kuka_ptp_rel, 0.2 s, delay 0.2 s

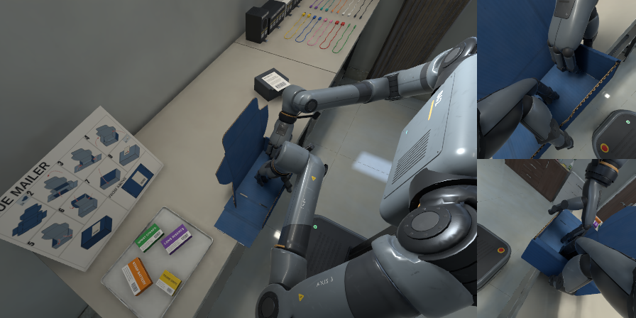R joints 13 42 -38 117 65 -71 -43, 420 -92 822, -1 -4 -100, 0 100 -4, 18, tips 17 35 123, 26 69 125, 6 70 125, -15 69 121. L joints 26 43 -67 127 25 -86 68, 371 40 835, -35 6 -94, -91 20 35, 79, tips 17 2 124, 28 -94 127, 6 -94 125, -17 -93 121. Torso joints 695. Base. Camera 271 418 1565, 31 -45 -84, -85 -52 -4

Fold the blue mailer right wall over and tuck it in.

R: PTP_REL {A1 -0.18, A2 0.27, A3 0.24, A4 0.07, A5 0.27, A6 0.03, A7 -0.26}
R: GRIP(2.5)
R: SET_thumb({thumb_x 0.0, thumb_y 1.2, thumb_z -2.2})
R: SET_index({index_x 0.1, index_y 1.7, index_z 0.5})
R: SET_middle({middle_x 0.0, middle_y 0.4, middle_z 0.4})
L: PTP_REL {A1 0.02, A2 -0.04, A3 -0.03, A4 0.00, A5 -0.03, A6 -0.05, A7 0.03}
L: GRIP(79.8)
